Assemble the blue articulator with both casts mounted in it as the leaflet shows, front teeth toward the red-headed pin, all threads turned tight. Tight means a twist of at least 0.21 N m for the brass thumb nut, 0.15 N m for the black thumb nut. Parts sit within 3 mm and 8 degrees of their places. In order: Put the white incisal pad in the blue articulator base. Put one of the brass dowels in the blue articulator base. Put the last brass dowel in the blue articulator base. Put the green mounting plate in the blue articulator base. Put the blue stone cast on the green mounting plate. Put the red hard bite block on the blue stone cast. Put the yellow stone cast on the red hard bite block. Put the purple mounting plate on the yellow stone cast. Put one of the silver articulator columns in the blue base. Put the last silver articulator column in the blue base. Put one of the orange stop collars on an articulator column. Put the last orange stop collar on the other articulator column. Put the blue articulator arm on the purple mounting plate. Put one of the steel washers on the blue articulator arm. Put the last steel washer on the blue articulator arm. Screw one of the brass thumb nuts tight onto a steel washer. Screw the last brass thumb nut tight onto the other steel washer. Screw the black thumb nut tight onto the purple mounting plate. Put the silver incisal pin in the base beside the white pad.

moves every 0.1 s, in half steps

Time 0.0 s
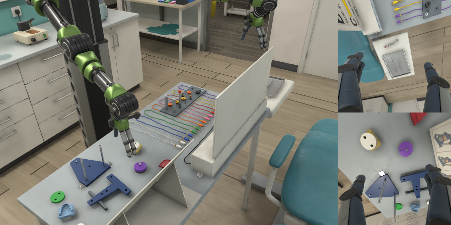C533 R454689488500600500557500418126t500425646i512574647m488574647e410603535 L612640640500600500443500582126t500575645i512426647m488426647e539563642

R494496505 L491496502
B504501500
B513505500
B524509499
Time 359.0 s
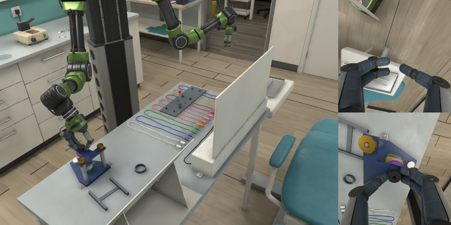C533 R411690485499600500402499521025t500478645i512519646m488520646e393648573 L595678725500600499532501595017t500518630i512483631m488484630e512651683

R499496498502388499500t500498501m500497501
R497498500502462499500t500506498i500496498m500497499
R498498501502546499500t500520492i500486494m500487495
R497498503500604500500t500531485i500477489m500478490
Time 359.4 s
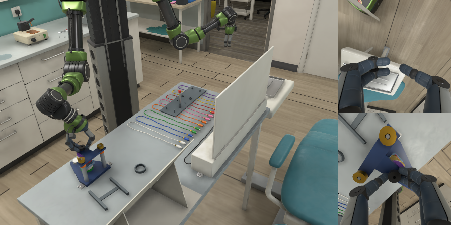C533 R411690484499600501401500489019t500480644i512517646m488516645e392645568 L595678725500600500532500595017t500518630i512483631m488484630e512651683

R498498504500624500500t500526487m500481492
R500496503497628500500t500527486i500475488m500480491
R500496503497628500500t500528486i500474488
R500496503497628500500t500527486
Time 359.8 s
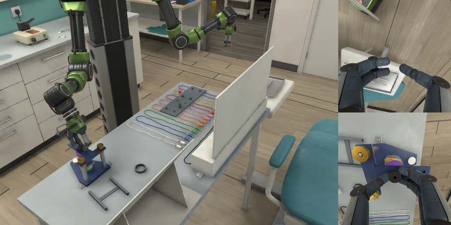C533 R411690484499600501422499562016t500482644i512516646m488514645e393650579 L595678725500600500532500595017t500518630i512483631m488484630e512651683

R500496503497620500500t500521490i500481492m500485494
R500496503497582500500t500508497i500494498m500495498
R500496503497532500500t500499500i500501500m500501500
R498496501498468501500t500498500i500502500m500502500
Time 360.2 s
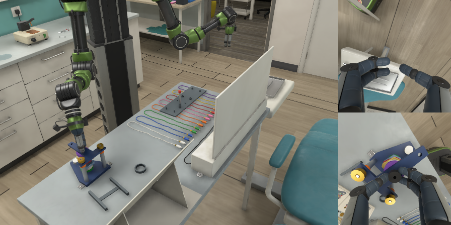C533 R411690484500600501465500594018t500480644i512517646m488515645e395652585 L595678725500600500532500595017t500518630i512483631m488484630e512651683

R498496501498416501500t500498500i500503500m500503500
R497498500500386500500
R497498500500376497500
R499498498500374497500
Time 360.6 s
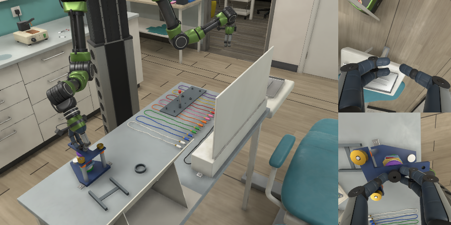C533 R411690485499600501418499557024t500478644i512520646m488518645e393650579 L595678726500600499532501595017t500518630i512483631m488484630e512650683

R499498498500374497500t500497501i500497500m500499501
R499498498500374497500t500510497i500491497m500494498
R497498500500390497500t500522491i500482493m500484494
R497498500502462499500t500532483i500475488m500476489
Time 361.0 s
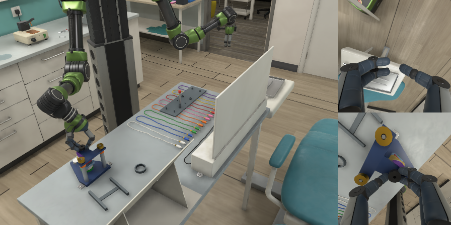C533 R412690484500600500401500484018t500481644i512516645m488515645e392645567 L595678725500600499532501595017t500518630i512483631m488484630e512650683

R498498501500546500500t500529485i500477489
R497496503501604502500i500476489m500477489
R497496503500624500500m500477490
R497496503500626500500
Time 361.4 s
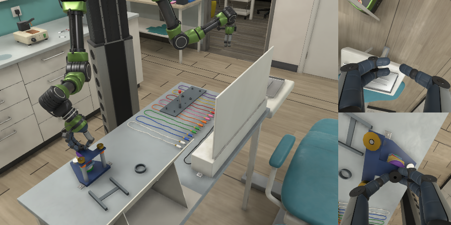C533 R411690484499600501404499527015t500482643i512515645m488514645e393648574 L595678725500600500532500595017t500518630i512483631m488484630e512651683

R498496501497626500500
R500496503497626500500
R500496503497620500500t500522490i500482492m500483492
R500496503497582500500t500508497i500494498m500494498
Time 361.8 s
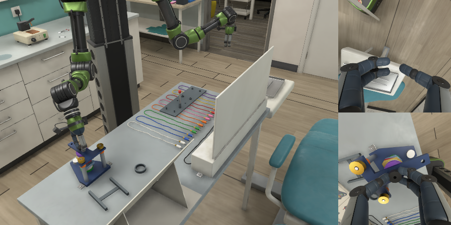C533 R411690484500600501451499587016t500482643i512515645m488514645e394652583 L595678725500600500532500595017t500518630i512483631m488484630e512651683

R500496503497532500500t500499500i500501500m500501500
R500496503498468501500t500498500i500502500m500502500
R497498503498416501500i500502500
R497498500500386500500
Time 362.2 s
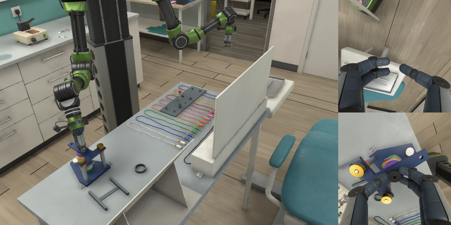C533 R411690485500600501446499584021t500479644i512518645m488516645e394652583 L595678725500600499532501595017t500518630i512483631m488484630e512650683

R497498500499376498500
R499498498500374497500
R497498500500374497500t500496502i500498501m500503501
R499498498502374499500t500502500i500497500m500498500
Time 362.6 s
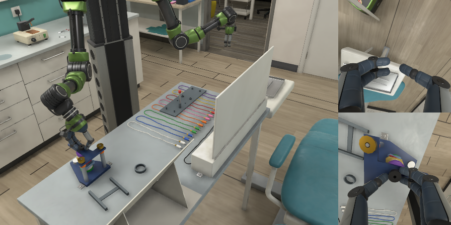C533 R412690484499600500402499521022t500478644i512518646m488517645e393648574 L595678725500600499532501595017t500518630i512483631m488484630e512650683

R497498500502388499500t500516495i500487496m500487496
R498498501502460499500t500529486i500478490m500477490
R498498501502544499500t500529485i500476489m500477490
R497498503500604500500t500527486
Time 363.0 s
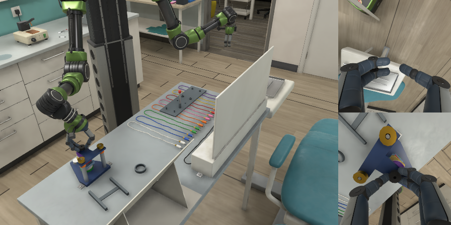C533 R412690484500600500401500489016t500482643i512515645m488514645e392645568 L595678725500600500532500595017t500518630i512483631m488484630e512651683

R498498504500624500500t500521491i500482493m500482493
R498498504500626500500
R500498503500626500500t500524489i500480491m500480491
R500498503497626500500t500527486i500477489m500477489
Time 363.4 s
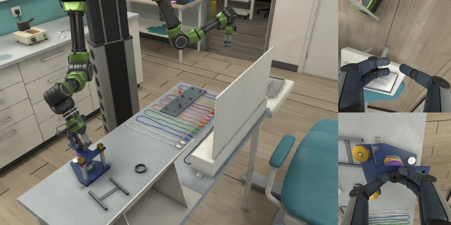C533 R411690484499600502422499562016t500481643i512515645m488514645e393650579 L595678725500600499532500595017t500518630i512483631m488484630e512651683

R500498503497620500500t500522490i500481492m500482492
R500498503497582500500t500508497i500494498m500494498
R498498501497532500500t500499500i500501500m500501500
R498498501498468501500t500498500i500502500m500502500
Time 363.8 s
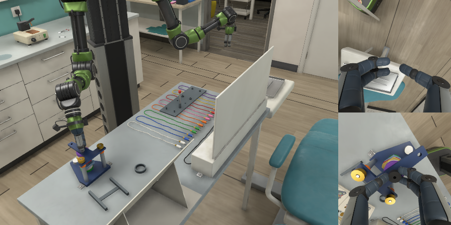C533 R411690484501600500465500594018t500480643i512516646m488515645e395652585 L595678725500600499532501595017t500518630i512483631m488484630e512651683

R498498501500416500500t500498500i500502500m500502500
R498498501500386500500
R499498498499376498500m500501500
R499498498499374498500
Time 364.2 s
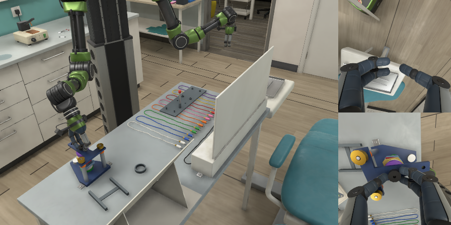C533 R412690485499600500418499557023t500478644i512518646m488517646e393650579 L595678725500600499532501595017t500518630i512483631m488484630e512650683

R497498500500374497500t500496502i500498501m500503501
R498498501502374499500t500508498i500492498m500493498
R498498501502380499500t500521492i500482493m500483494
R500498500502418499500t500532484i500475488m500474489
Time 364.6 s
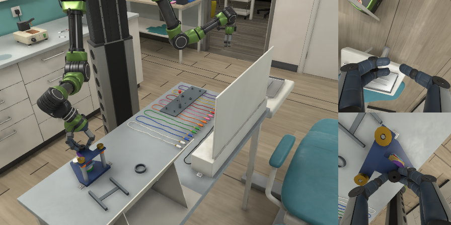C533 R411690484499600499401499483018t500480643i512515646m488515645e393645567 L595678725500600499532501595017t500518630i512483631m488484630e512650683

R498498501502460499500
R498496501502488499500i500476489m500476489
hold
Rt500523489i500480491m500480491
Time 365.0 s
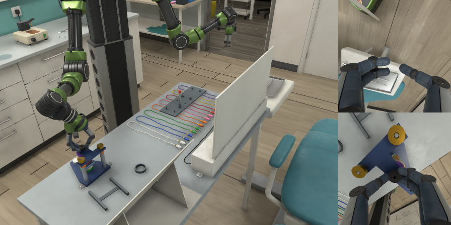C533 R412690484500600500406500465016t500482643i512514645m488514645e393643564 L595678725500600500532500595017t500518630i512483631m488484630e512651683

Rt500519492i500483493m500484493
hold
hold
R498494501
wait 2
R498494501500544500500t500521491i500482493m500482493
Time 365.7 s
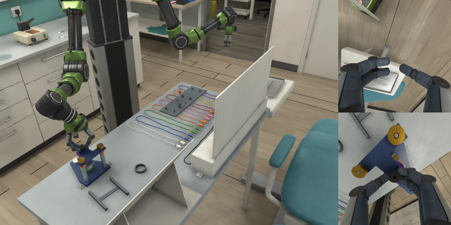C533 R411690484500600500406500467016t500481643i512514645m488514645e393643564 L595678725500600500532500595017t500518630i512483631m488484630e512651683

R498496501500588500500t500524489i500480491m500480491
R498496504500618500500t500527486i500478489m500477489
R498496504500626500500t500522490i500482492m500481492
R500496503498626501500t500521491m500482492
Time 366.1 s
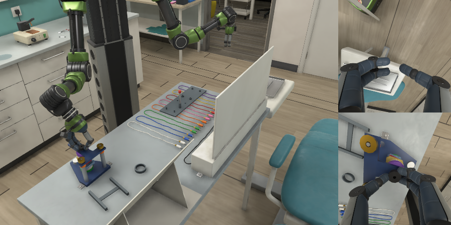C533 R411690484499600501407499537016t500481643i512514645m488514645e393648574 L595678725500600500532500595017t500518630i512483631m488484630e512651683

R498496501497626500500t500524489i500480491m500480491
R498496501497626500500t500527486i500478489m500477489
R498496501497620500500t500522490i500482492m500481492
R501494502497582500500t500508497i500494498m500494498
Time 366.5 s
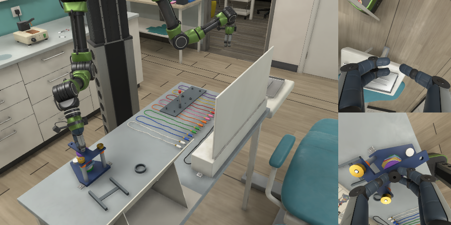C533 R411690484500600501458499591016t500481643i512514645m488514645e394652583 L595678725500600500532500595017t500518630i512483631m488484630e512651683

R501494502497532500500t500499500i500501500m500501500
R498496501498466501500t500498500i500502500m500502500
R497496503500414500500t500498500i500502500m500502500
R497498503500386500500t500499500
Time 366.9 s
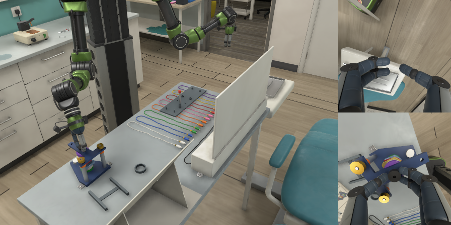C533 R411690485500600501438499578022t500478644i512517646m488517646e394651583 L595678725500600499532501595017t500518630i512483631m488484630e512650683

R498498501500376500500
R499500498499374498500m500500499
R499498498500374497500t500500502i500501501m500499501
R497498500502374499500t500501502
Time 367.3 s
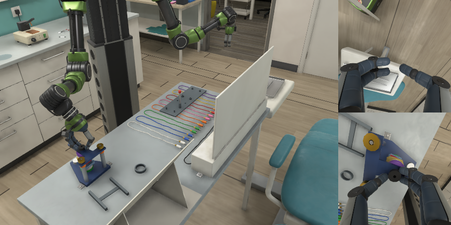C533 R412690484499600499401499511023t500477645i512518646m488517646e393648574 L595678725500600499532501595017t500518630i512483631m488484630e512650683

R498498501502388499500t500502502m500502501
R498498501502462499500t500504500
R498500501502546499500t500501500i500498500m500498500
R497500503503604500500t500512495i500488496m500488496
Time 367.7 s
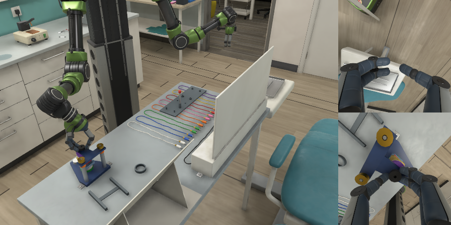C533 R412690484500600500400500499022t500479646i512519647m488518647e392645568 L595678725500600500532500595017t500518630i512483631m488484630e512650683

R497498505500622500500t500523489i500480492m500479492
R498498504500626500500t500526486i500478490m500478490
R500498503497626500500t500523489i500481492m500482492
R500498503497628500500t500521490m500484493
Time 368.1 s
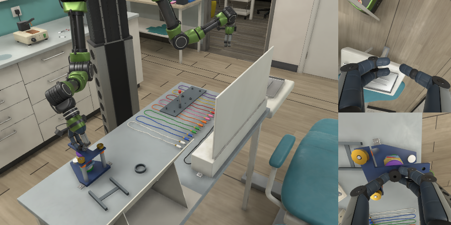C533 R411690484500600501428499570016t500482644i512517646m488514646e393650579 L595678725500600500532500595017t500518630i512483631m488484630e512651683

R500496503497620500500t500516494i500486495m500488496
R500496503497582500500t500506499i500495499m500496499
R498496501497532500500t500499500i500501500m500501500
R497498503498468501500t500498500i500502500m500502500
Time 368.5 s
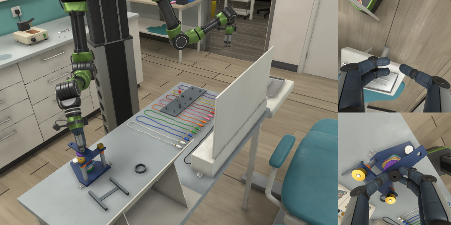C533 R411690484500600500463500593020t500479645i512518647m488515646e395652585 L595678725500600499532500595017t500518630i512483631m488484630e512651683

R497498503500416500500t500498499i500503499m500503499
R498498501500386500500t500498499i500503499m500503499
R499498498499376498500i500503500
R499498498499374498500m500502500
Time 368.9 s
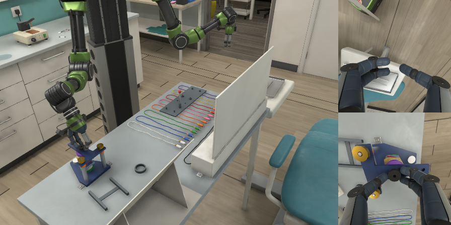C533 R412690485499600500418499557025t500477644i512520646m488518645e393650579 L595678725500600499532501595017t500518630i512483631m488484630e512650683

R499498498500374497500t500501501i500497501m500499501
R499498498502374499500m500498501
R497498500502388499500t500502501i500495500
R497498500502462499500t500503501i500497500m500501500
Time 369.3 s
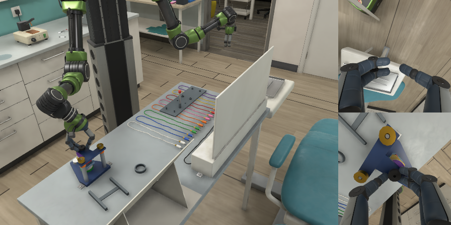C533 R411690484500600499401499484023t500478645i512518647m488517646e393645567 L595678725500600499532501595017t500518630i512483631m488484630e512650683

R498498501502546499500t500504501
R497498503500604500500t500505498i500495498m500495498
R498498504500622500500t500516493i500486495m500485495
R498498504500626500500t500525487i500478490m500477491
